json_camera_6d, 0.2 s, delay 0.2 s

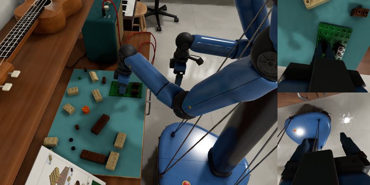R 191 -71 1081, -1 65 76, 8 -75 65, 94. L -79 -15 1034, -15 64 75, 8 -75 65, 14. Base. Camera 1510, 1 -65 -76
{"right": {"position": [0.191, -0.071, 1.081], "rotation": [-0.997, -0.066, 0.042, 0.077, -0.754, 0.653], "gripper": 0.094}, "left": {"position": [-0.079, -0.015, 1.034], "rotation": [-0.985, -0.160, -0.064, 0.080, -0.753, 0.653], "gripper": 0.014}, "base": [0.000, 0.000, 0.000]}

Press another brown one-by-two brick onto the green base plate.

{"right": {"position": [0.191, -0.071, 1.081], "rotation": [-0.997, -0.066, 0.042, 0.077, -0.754, 0.653], "gripper": 0.094}, "left": {"position": [-0.079, -0.015, 1.033], "rotation": [-0.985, -0.160, -0.063, 0.081, -0.753, 0.653], "gripper": 0.045}, "base": [0.000, 0.000, 0.000]}
